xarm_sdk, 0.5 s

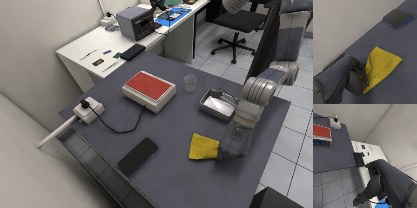R 469 -131 259, 0 0 -100, 100 0 0, 96, tips 15 -12 123, 21 106 124, 4 106 125, -13 107 122, -28 104 102. L 432 608 10, 0 1 -100, -66 -75 -1, 0, tips 18 -41 105, 19 -53 107, 7 -45 62, -10 -43 56, -22 -42 51. Camera 616 821 570, 3 -65 -76, -99 10 -13
right.set_servo_cartesian([469.0, -131.3, 258.9, -179.9, 0.1, 90.0])
right.set_gripper_position(850)
right.move_thumb(15.0, -12.0, 123.1)
right.move_index(21.1, 105.6, 124.2)
right.move_middle(3.9, 106.3, 125.3)
right.move_ring(-12.5, 106.7, 121.6)
right.move_little(-28.1, 104.3, 102.2)
left.set_servo_cartesian([432.4, 607.6, 10.5, -179.5, 0.1, -41.5])
left.set_gripper_position(0)
left.move_thumb(18.1, -41.1, 105.3)
left.move_index(19.2, -53.4, 107.1)
left.move_middle(6.6, -44.9, 62.3)
left.move_ring(-10.1, -42.6, 55.9)
left.move_little(-21.8, -41.7, 50.9)

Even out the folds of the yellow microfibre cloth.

right.set_servo_cartesian([468.9, -131.3, 259.0, -179.9, 0.1, 90.0])
left.set_servo_cartesian([420.3, 604.7, 7.5, -179.0, 0.2, -70.6])
left.set_gripper_position(2)
left.move_thumb(18.3, -45.3, 103.4)
left.move_index(20.0, -48.8, 104.6)
left.move_ring(-10.6, -42.1, 56.4)
left.move_little(-21.3, -41.1, 51.6)
